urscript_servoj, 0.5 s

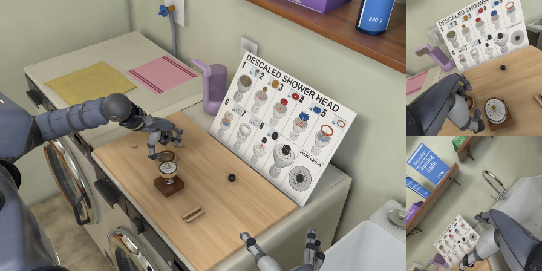R joints 16 23 34 140 63 -82 82, 458 -273 315, 50 86 -10, 86 -51 -7, 96, tips 15 -12 123, 21 106 124, 4 106 125, -13 107 122, -28 104 102. L joints 39 51 -32 123 44 -87 63, 521 225 108, 5 -24 -97, -98 -21 0, 31, tips 16 -15 108, 16 -78 108, 6 -43 71, -10 -41 61, -22 -40 56. Torso joints 668. Camera 89 -569 930, 44 63 -64, 82 -57 0
servoj([0.2709, 0.4002, 0.6000, 2.4458, 1.1047, -1.4361, 1.4232]) # right
rq_move(0) # right
set_thumb([0.015, -0.012, 0.123]) # right
set_index([0.021, 0.106, 0.124]) # right
set_middle([0.004, 0.106, 0.125]) # right
set_ring([-0.013, 0.107, 0.122]) # right
set_little([-0.028, 0.104, 0.102]) # right
servoj([0.6760, 0.8840, -0.5545, 2.1533, 0.7627, -1.5263, 1.0969]) # left
rq_move(172) # left
set_thumb([0.016, -0.015, 0.108]) # left
set_index([0.016, -0.078, 0.108]) # left
set_middle([0.006, -0.043, 0.071]) # left
set_ring([-0.010, -0.041, 0.061]) # left
set_little([-0.022, -0.040, 0.056]) # left
set_torso([0.668])

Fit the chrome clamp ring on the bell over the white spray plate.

servoj([0.7268, 0.8883, -0.6672, 2.0349, 0.6775, -1.5261, 0.8888]) # left
rq_move(171) # left
set_middle([0.006, -0.044, 0.074]) # left
set_ring([-0.010, -0.041, 0.064]) # left
set_little([-0.021, -0.040, 0.058]) # left
